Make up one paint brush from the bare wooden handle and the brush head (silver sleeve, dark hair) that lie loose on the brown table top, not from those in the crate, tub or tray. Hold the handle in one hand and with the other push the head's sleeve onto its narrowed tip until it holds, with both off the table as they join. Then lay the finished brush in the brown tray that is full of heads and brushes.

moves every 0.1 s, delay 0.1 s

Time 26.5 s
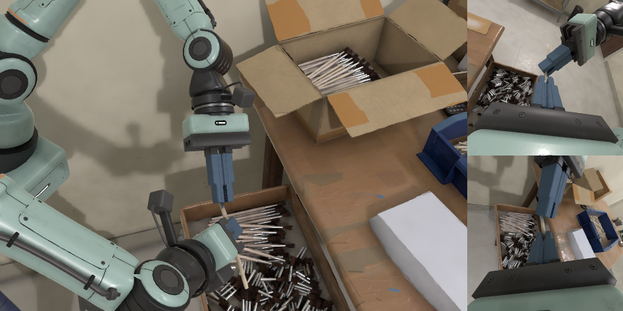C547 R500647350536554576574434512005e413585326 L496642358511559420407478471004e446581460

R500500498500500500500 L500501500
hold
R500500498
Re501499504 L500500501
hold
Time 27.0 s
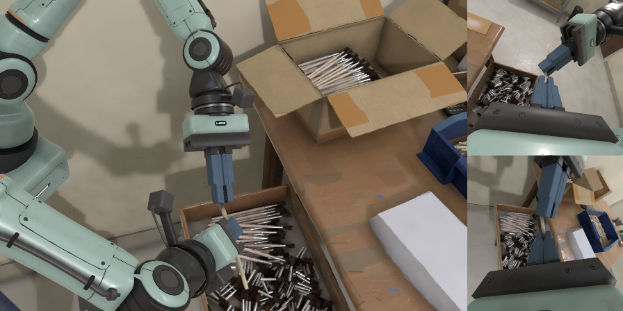C547 R500648350536554576574434512005e413585326 L496642358511559420407478471004e446582460

hold
hold
hold
R500500500500500500540
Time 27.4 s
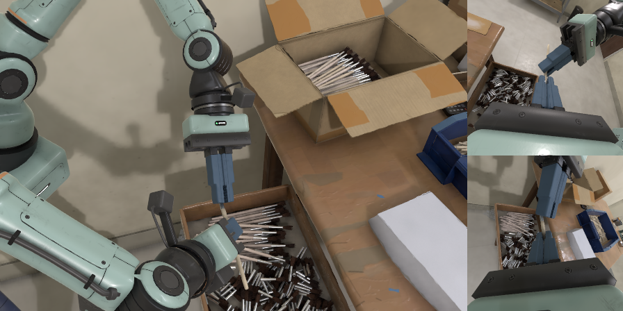C547 R500647350536554576574433512005e414585327 L496642358511559420407478471004e446582460

R499499499 L501502501
R496494493 L505508506500499500500
R492489485 L510516509499496500500
R488482475 L516527507499489501500
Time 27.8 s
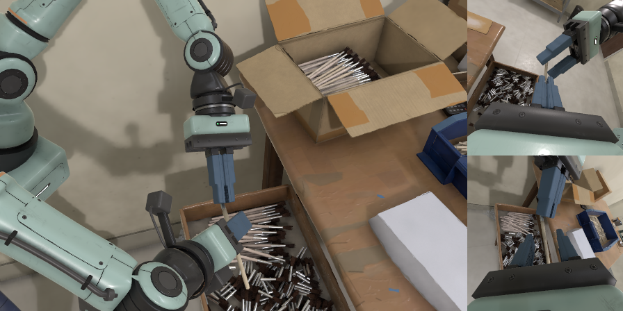C547 R498646348536554576574433512045e413584326 L498644360513559420407478469004e447583461

R485478469 L519535500498483502500
R486479470 L521540494498478503500
R489484476 L521543492498477503500
R494491486 L521546495498476503500
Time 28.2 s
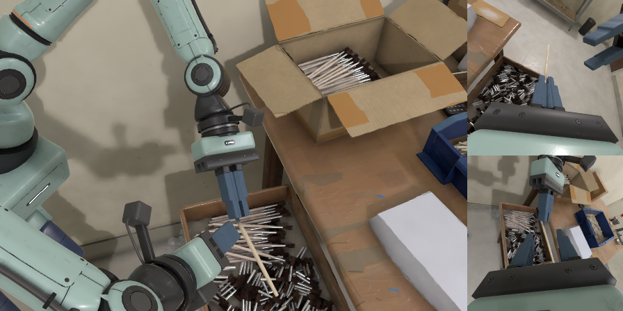C547 R494639338536554576574433512045e409581322 L505657359528558423417475450004e452587458

L519548499499476503500
L517551505501475504500
L513554510503476505500e518514475
L508556517505476505500
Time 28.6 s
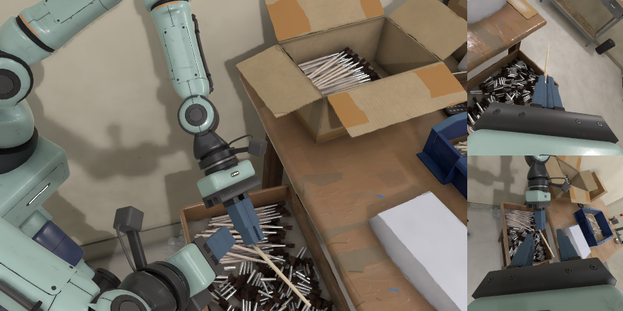C547 R493638337536554576574434512045e408580321 L511674359546559434435471429004e459593451

L504557523507477504500
L498554530509477503500
L493550536510477502500
L487542540511478500500
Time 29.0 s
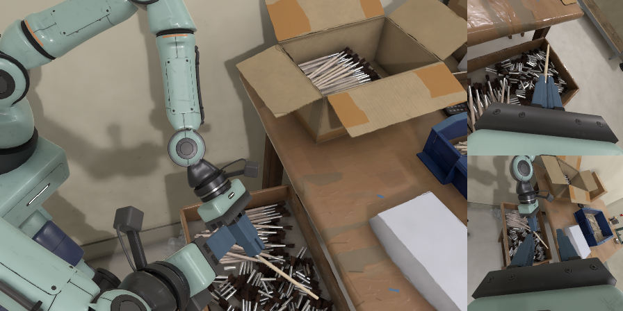C547 R493638337536554576574434512045e408580321 L511693368559566454458476412004e464599445

L483534541511478497500
L481523540511479495500
L481513538510478493500
L481503535508479491500
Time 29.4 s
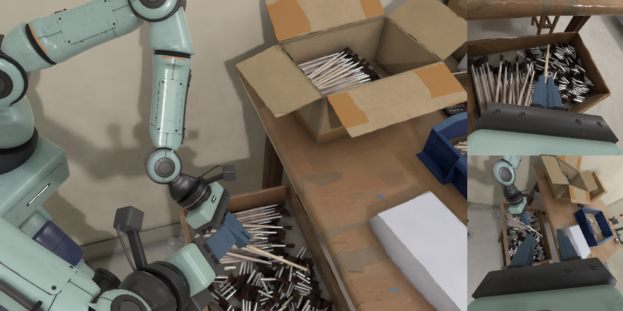C547 R493638337536554576574434512045e408580321 L505702382571567478481488402004e466605442

L481497532507479489500
L481496530507479488500
L482499527507479489500
L483514522506479490500
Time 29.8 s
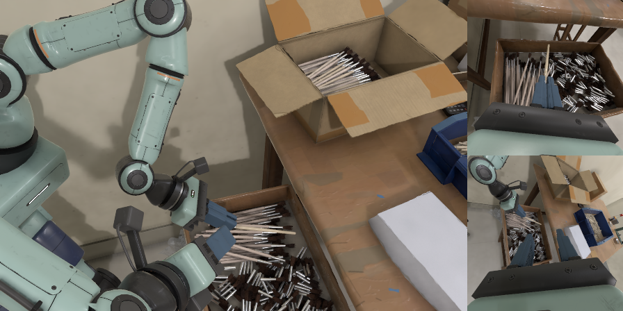C547 R493638337536554576574433512045e408580321 L498702393581559502505497400004e469611438

L484529516505480492500
L487537510503484495500
L491535504502489497500
L496528502
